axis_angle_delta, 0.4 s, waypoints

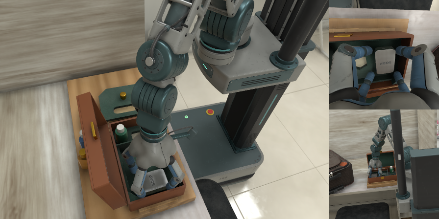R 431 393 72, 6 18 -98, 67 72 17, 84, tips 0 -52 157, 51 0 158, 0 52 158, -52 0 158. Base. Camera 503 662 698, -21 -59 -78, -96 27 5

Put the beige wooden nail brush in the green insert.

position: 0.0 -0.6 5.8; rotation: 0.34 0.45 -0.83 0.3; gripper: 6.0; thumb: 0.0 1.2 0.1; index: -1.2 0.0 0.0; middle: 0.0 -1.4 0.0; ring: 1.2 0.0 0.0
base: 0.0 0.0 0.0
